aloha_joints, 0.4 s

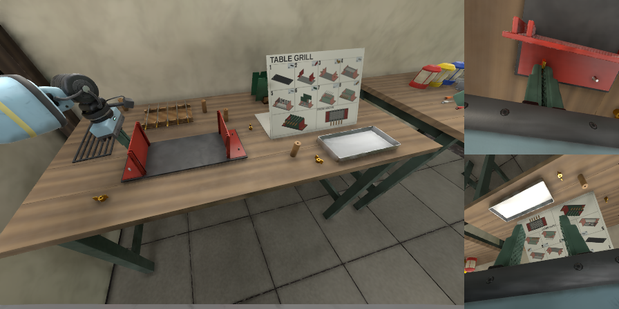R joints 150 75 -74 117 98 -104 43, 439 -384 313, 47 1 -88, -1 100 1, 50. L joints 123 50 -94 72 -80 82 -54, 618 362 45, 4 -17 -98, -97 -25 0, 3. Torso joints 342. Base. Head 0 47. Camera 215 0 422, 69 0 -73, 0 -100 0
[2.152, 0.866, -1.632, 1.257, -1.400, 1.435, -0.936, 0.03, 2.625, 1.315, -1.300, 2.047, 1.716, -1.811, 0.745, 0.45, 0.342, 0.000, 0.000, 0.000, 0.000, 0.813]

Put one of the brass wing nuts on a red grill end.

[2.144, 0.868, -1.635, 1.261, -1.406, 1.423, -0.925, 0.16, 2.624, 1.315, -1.300, 2.046, 1.716, -1.811, 0.745, 0.45, 0.342, 0.000, 0.000, 0.000, -0.002, 0.811]
